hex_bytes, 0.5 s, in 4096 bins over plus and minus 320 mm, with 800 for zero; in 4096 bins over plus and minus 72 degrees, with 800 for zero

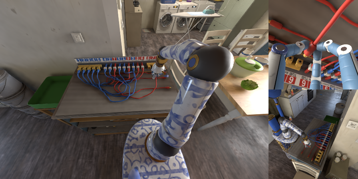R 177 536 549, 0 97 23, -100 0 -3, 11, tips 0 -17 145, 11 8 141, 1 10 140. Base. Head -4 53. Camera 651, 0 80 60, 100 0 0

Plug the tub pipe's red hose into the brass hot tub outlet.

5F88539C27F87FF7E8B72800800800800800800800800800800800800800800
